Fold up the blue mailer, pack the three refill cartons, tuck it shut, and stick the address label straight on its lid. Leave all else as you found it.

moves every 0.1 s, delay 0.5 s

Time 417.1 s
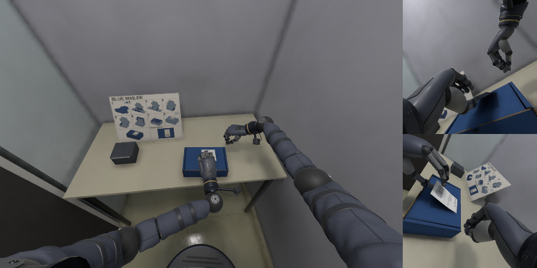C547 R537654384481598507408479533000t515542624i522552626m504550625r488551622l472553609e579600299 L509653356493560580510580441022t515472624i521435625m504435626r487435622l472433609e442631268

L500503499
hold
Lt500500501
hold
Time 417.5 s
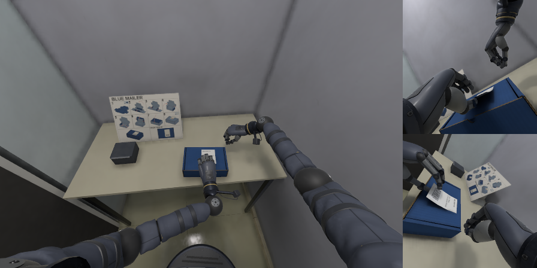C547 R537654384481598507408479533000t515542624i522552626m504550625r488551622l472553609e579600299 L509658355493560580510580441022t515472624i521435625m504435626r487435622l472433609e443631267

hold
Lt500499500
hold
R499500499
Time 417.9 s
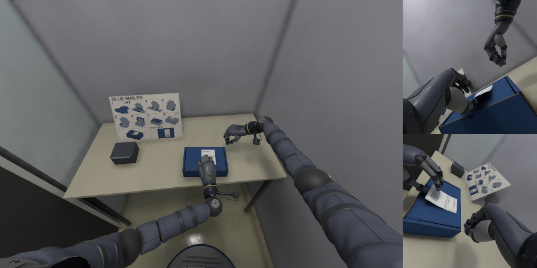C547 R537654384481598507408479533000t515542624i522552626m504550625r488551622l472553609e579600299 L509659354493560580510580441022t515472624i521435625m504435626r487435622l472433609e443631266

R494501498
R487502496500501499500
R478503493499502498500 Lt501500499
R472504491499503498500
